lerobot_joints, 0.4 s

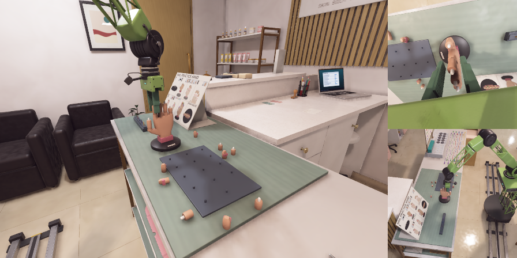R joints -19 40 95 0 45 25, 855 266 170, 0 -1 -100, 10 100 -1, 33. Torso joints 690. Base. Camera 525 -340 362, 61 70 -37, 74 -67 -3
{"j1.pos": -18.6, "j2.pos": 40.4, "j3.pos": 94.8, "j4.pos": -0.5, "j5.pos": 45.0, "j6.pos": 24.5, "grip.pos": 32, "t1.pos": 690.2, "forward.pos": 0.0, "left.pos": 0.0, "turn_left.pos": 0.0}

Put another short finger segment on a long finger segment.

{"j1.pos": -18.4, "j2.pos": 38.0, "j3.pos": 93.3, "j4.pos": -0.4, "j5.pos": 49.0, "j6.pos": 24.3, "grip.pos": 32, "t1.pos": 690.4, "forward.pos": -0.1, "left.pos": -0.2, "turn_left.pos": 0.0}
